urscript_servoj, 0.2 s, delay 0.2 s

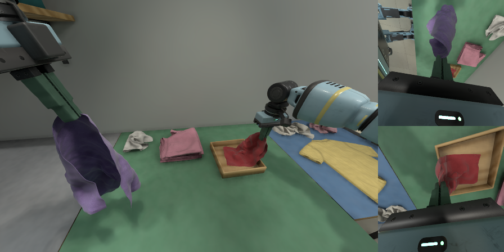R joints 129 45 -98 68 96 -90 19, 624 -381 142, 0 0 -100, -4 100 0, 2. L joints 147 41 -72 99 122 -109 -19, 433 175 400, 0 -19 -98, 100 1 0, 2. Torso joints 344. Base. Head -6 34. Camera 223 -9 503, 82 -8 -57, -10 -99 0
servoj([2.2562, 0.7927, -1.7039, 1.1831, 1.6701, -1.5740, 0.3401]) # right
rq_move(250) # right
servoj([2.5659, 0.7169, -1.2525, 1.7344, 2.1324, -1.8999, -0.3291]) # left
rq_move(251) # left
set_torso([0.344])
set_base([0.000, 0.000, 0.0000])
set_head([-0.1005, 0.6014])

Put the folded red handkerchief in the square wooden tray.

servoj([2.2636, 0.7679, -1.7066, 1.2217, 1.6465, -1.5815, 0.4131]) # right
rq_move(252) # right
